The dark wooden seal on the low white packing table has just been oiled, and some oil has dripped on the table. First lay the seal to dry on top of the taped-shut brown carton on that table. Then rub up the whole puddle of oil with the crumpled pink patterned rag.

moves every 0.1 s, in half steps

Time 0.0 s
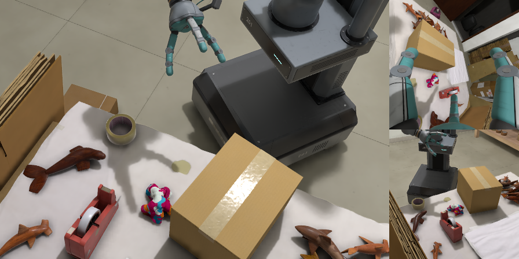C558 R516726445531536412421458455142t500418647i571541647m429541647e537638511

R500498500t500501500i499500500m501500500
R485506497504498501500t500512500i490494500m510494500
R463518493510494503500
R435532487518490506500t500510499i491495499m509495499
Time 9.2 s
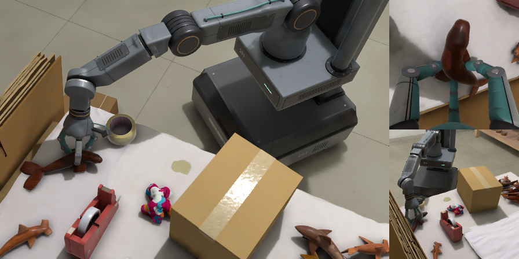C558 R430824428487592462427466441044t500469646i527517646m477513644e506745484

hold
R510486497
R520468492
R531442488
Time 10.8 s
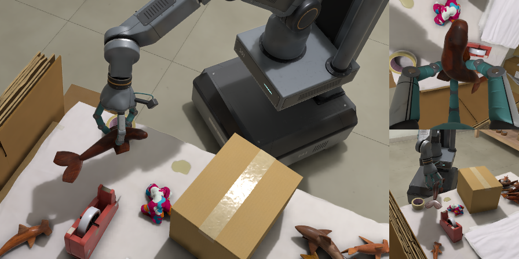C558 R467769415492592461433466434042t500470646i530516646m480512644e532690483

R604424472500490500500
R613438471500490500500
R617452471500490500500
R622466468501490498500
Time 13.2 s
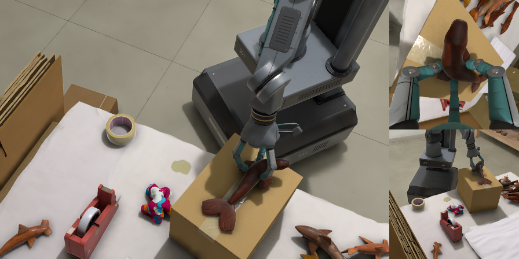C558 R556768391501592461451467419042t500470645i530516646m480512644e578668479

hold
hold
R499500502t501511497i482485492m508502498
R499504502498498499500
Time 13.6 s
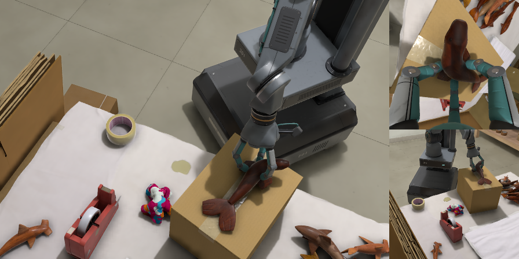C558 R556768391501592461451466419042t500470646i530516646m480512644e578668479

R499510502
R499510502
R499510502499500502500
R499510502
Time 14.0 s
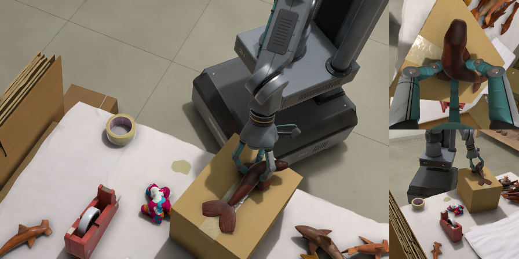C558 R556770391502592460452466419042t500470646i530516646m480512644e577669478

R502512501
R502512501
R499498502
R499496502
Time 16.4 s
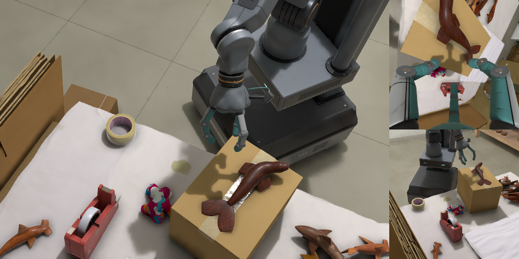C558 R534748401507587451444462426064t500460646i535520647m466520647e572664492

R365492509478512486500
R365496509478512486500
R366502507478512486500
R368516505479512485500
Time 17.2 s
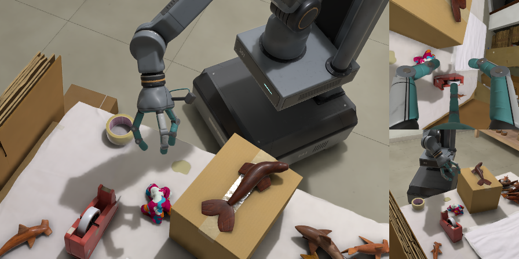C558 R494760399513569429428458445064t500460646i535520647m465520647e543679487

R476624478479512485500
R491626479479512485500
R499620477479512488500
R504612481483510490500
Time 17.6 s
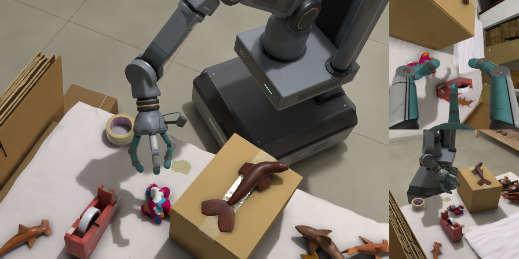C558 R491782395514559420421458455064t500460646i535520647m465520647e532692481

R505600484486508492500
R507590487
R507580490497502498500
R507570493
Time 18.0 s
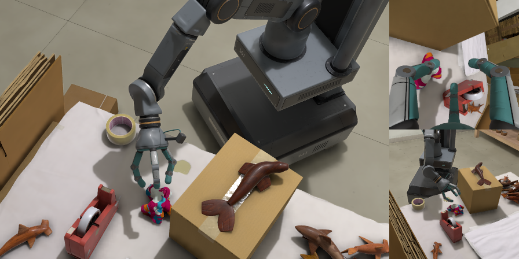C558 R492798392514555417419459459064t500460646i535520647m465520647e526703476

R506558495
R505546496
R503528500
hold
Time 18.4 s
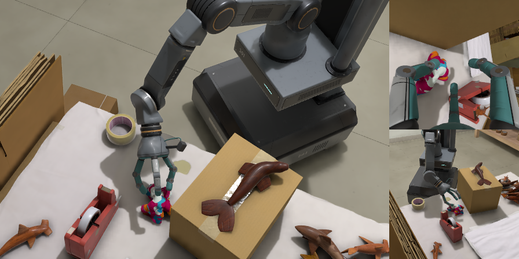C558 R493805392514555417419459459064t500460646i535520647m465520647e524709473

hold
hold
R502502501t500505500i495498500m505497500
R503508500
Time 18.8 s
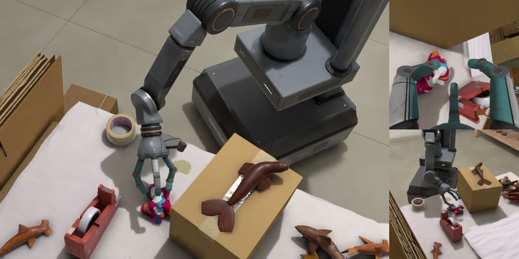C558 R493806392514555417419459459059t500463646i533519647m468519647e524710473

R503514500t500505500i495497500m505497500
R502520497497500500500t500505500i496497500m505497500
R502524497t500505500i496497500m505497500
R502528497t500505500i496497500m505497500
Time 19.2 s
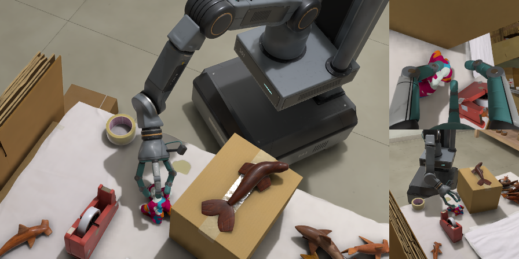C558 R494810391514554417419458459046t500469646i527516647m474515647e523713472

R502532497500500500500t500505500i495498500m505497500
R502536497t500504500i495498500m505497500
R501538498t500504500i495498500m505497500
R502540501t500504500i496497500m505497500
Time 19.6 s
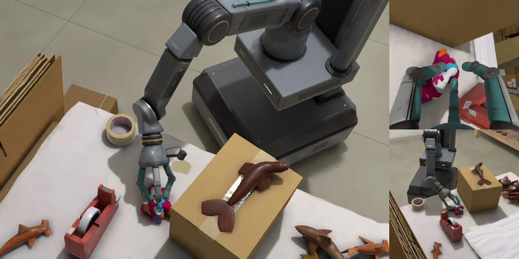C558 R494817390514554417419458459034t500474646i522513647m479512647e522718470

R500536503t500504500i496497500m505497500
R500534503t500504500i496497500m505497500
R499528504t500504500i495497500m505497500
R499526504t500504500i495497500m505497500
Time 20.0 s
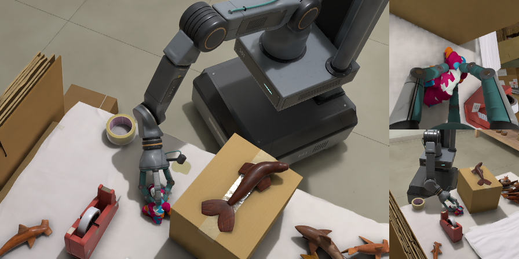C558 R494823391514554417419458459022t500480646i517510647m485508647e520723469

R499518504t500504501i495497500m505497500
R500512503t500504500i495497499m505497499
R500506503t500505500i495497500m505497500
R500504503t500506500i495497500m505497500
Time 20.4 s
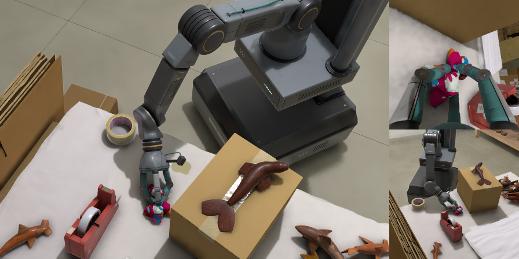C558 R494825391514554417419458459009t500485647i511506647m491505647e519725469

Rt500505500i496498500m505497500
R500500503t500505500i495497500m505497500
Rt500506500i495497500m506497500
Rt500506500i494497499m507496499
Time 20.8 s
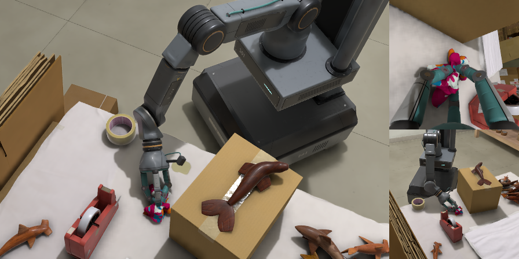C558 R494826392514554417419458459003t500489648i509505649m493504649e519725469

Rt500507499i492496498m504498498
Rt500504498i493497498
Rt500515492i481490488m520488487
Rt500525484i470483475m533481474
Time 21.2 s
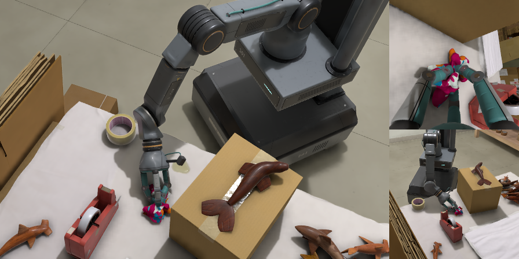C558 R494826392514554417419458459002t500491648i508504649m493504649e519725469

Rt500532477i462479463m541477461
hold
Ri463479464m540477462
hold
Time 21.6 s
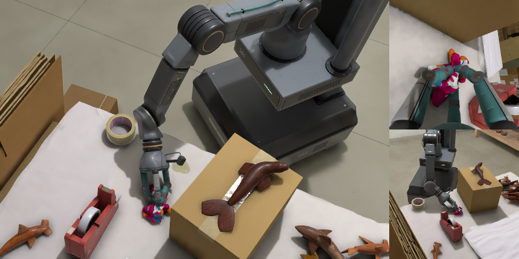C558 R494826392514554417419458459001t500491648i508504649m493504649e519725469

hold
hold
R512500518
R527500542
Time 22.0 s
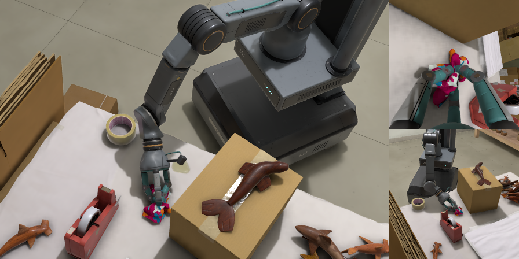C558 R495826393514554417419458459001t500491648i508504649m493504649e519725469

R541498562
R546498570
R549500572
R549502572
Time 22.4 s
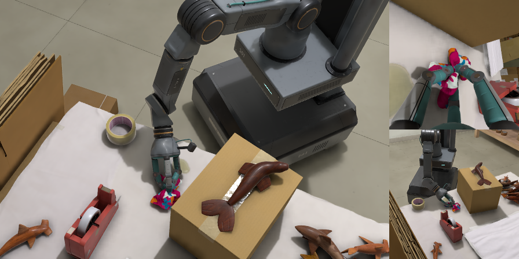C558 R503826405513554417419458460001t500491648i508504649m493504649e519720473

R547500571
R548500570
R548500570
R548500570
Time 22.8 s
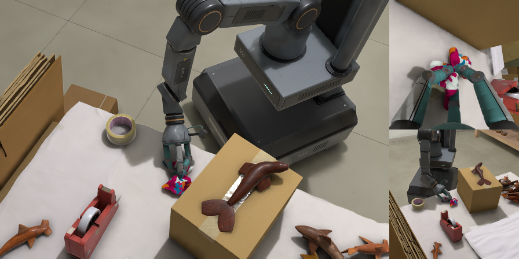C558 R511827417513554417419458460001t500491648i508504649m493504649e517716478

R539500563
R522500551
R505500538
R489500529
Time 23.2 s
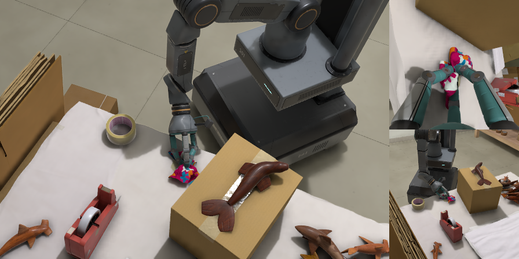C558 R514827426513554417419458460001t500491648i508504649m493504649e515715482

R476500520
R469500512
R467500498
R468500487
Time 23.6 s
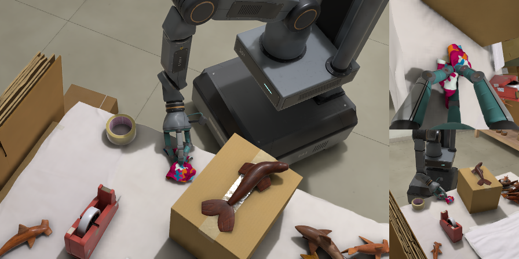C558 R509827427514554417419458459001t500491648i508504649m493504649e513715486

R477500474
R493500465
R512500467
R526500474
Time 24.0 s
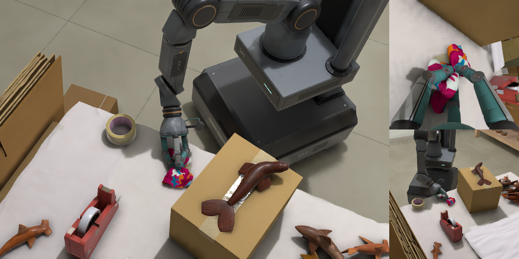C558 R508827422514554417419458459001t500491648i508504649m493504649e514716483

R535500486
R537500493
R535500506
R529500521
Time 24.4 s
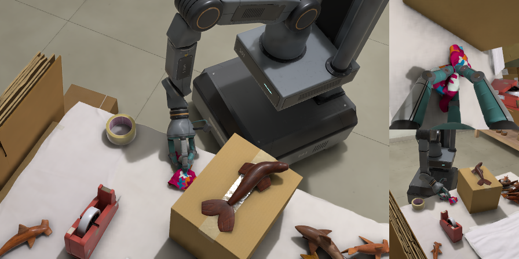C558 R514827422513554417419458459001t500491648i508504649m493504649e516715480

R515500533
R500500537
R484500533
R472500522
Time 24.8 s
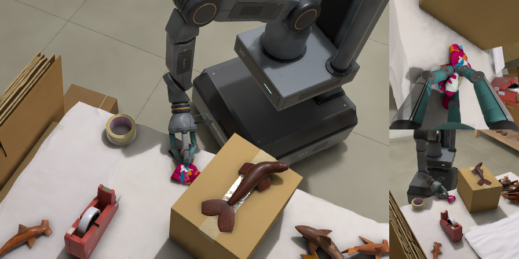C558 R514827427514554417419458459001t500491648i508504649m493504649e514715484

R461500509
R458500497
R464500481
R476500468
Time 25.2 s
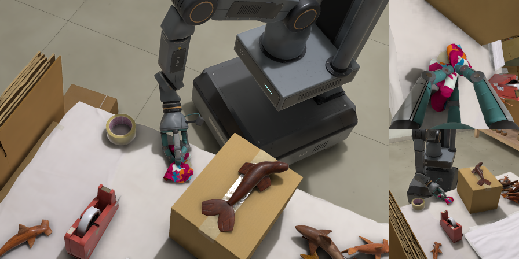C558 R507827426514554417419458459001t500491648i508504649m493504649e513716486

R498500462
R517500463
R533500472
R540500479
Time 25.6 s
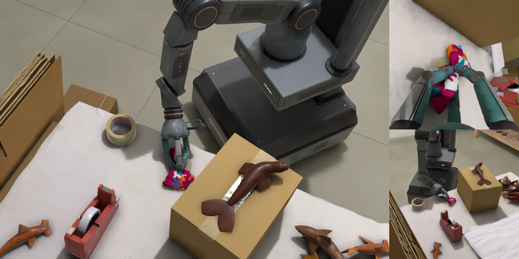C558 R510827421514554417419458459001t500491648i508504649m493504649e515716482

R542500496
R539500514
R530500530
R518500540
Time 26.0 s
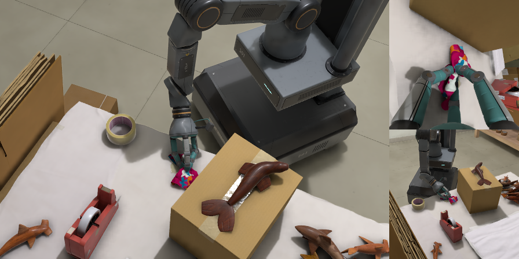C558 R515827423513554417419458460001t500491648i508504649m493504649e516715480

R498500540
R479500536
R464500523
R455500512
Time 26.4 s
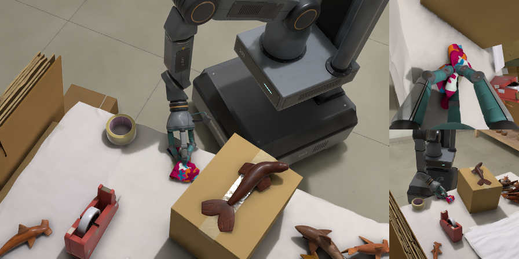C558 R512827429514554417419458459001t500491648i508504649m493504649e514715485

R454500492
R459500475
R477500461
R501500454
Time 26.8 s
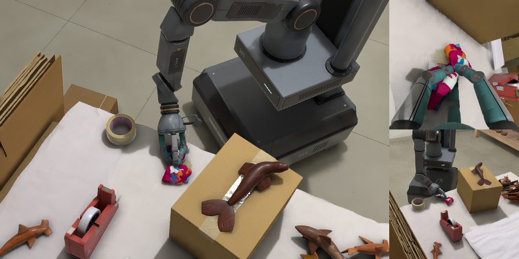C558 R506827425514554417419458459001t500491648i508504649m493504649e513716485

R522500459
R538500468
R545500486
R550500499
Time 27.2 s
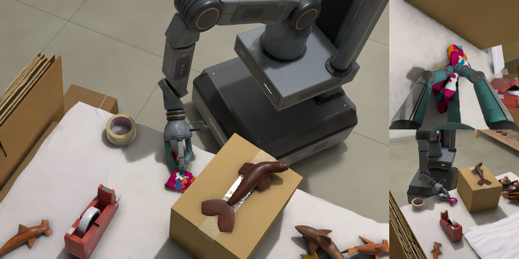C558 R512827420513554417419458460001t500491648i508504649m493504649e516716480

R544500517
R534500535
R513500544
R492500546
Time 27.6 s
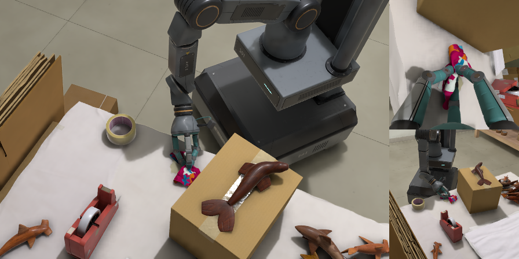C558 R516827425513554417419458460001t500491648i508504649m493504649e516715481

R471500536
R461500523
R451500506
R448500490
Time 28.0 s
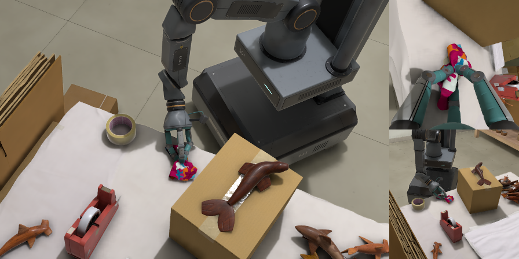C558 R509827429514554417419458459001t500491648i508504649m493504649e513715487

R460500471
R478500455
R505500452
R528500461
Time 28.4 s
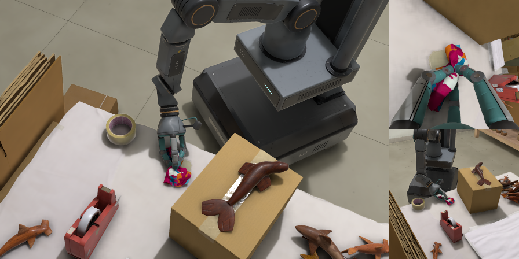C558 R506827422514554417419458459001t500491648i508504649m493504649e514716484

R546500471
R551500480
R550500499
R544500522
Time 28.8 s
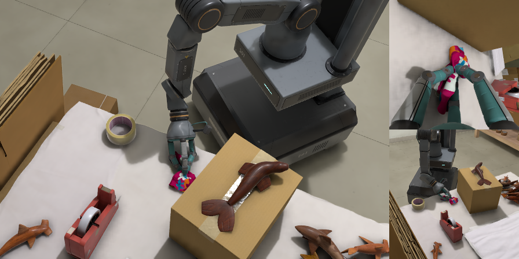C558 R514827420513554417419458459001t500491648i508504649m493504649e517715479

R529500541
R510500551
R488500548
R467500538
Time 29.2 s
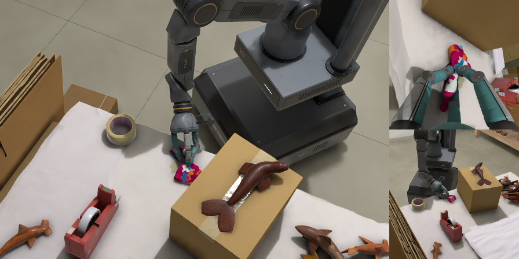C558 R515827428513554417419458460001t500491648i508504649m493504649e515715483

R455500522
R446500506
R450500484
R460500463
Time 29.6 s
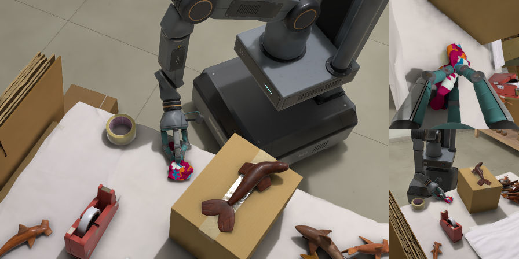C558 R507827428514554417419458459001t500491648i508504649m493504649e512716487

R486500451
R510500448
R520500462
R515500479
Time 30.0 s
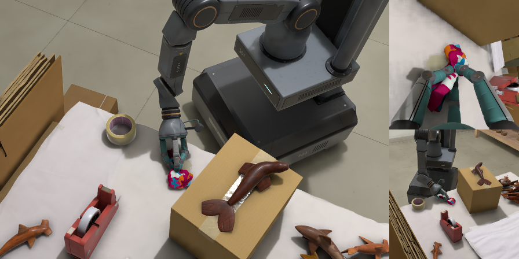C558 R507827421514554417419458459001t500491648i508504649m493504649e515716482

hold
hold
hold
R508500496
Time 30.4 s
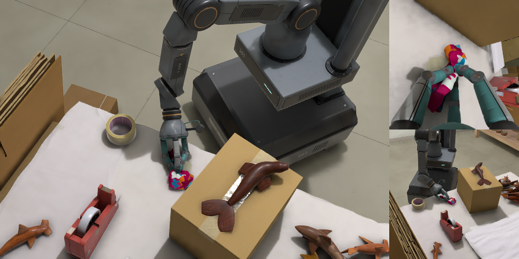C558 R508827420514554417419458459001t500491648i508504649m493504649e515716481

R523500492
R537500493
R548500502
R544500517
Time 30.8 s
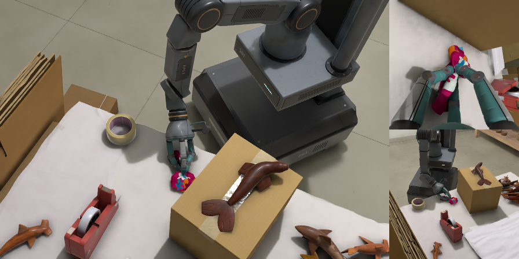C558 R513827420513554417419458459001t500491648i508504649m493504649e517716479

R534500535
R517500545
R496500546
R475500538
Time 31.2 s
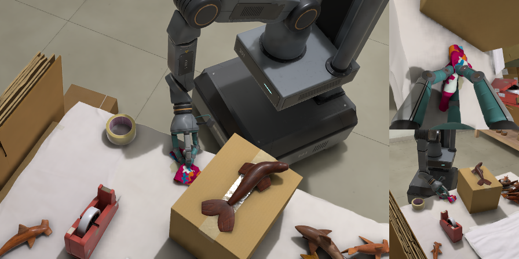C558 R515827427513554417419458460001t500491648i508504649m493504649e515715483

R460500525
R453500510
R453500490
R457500474
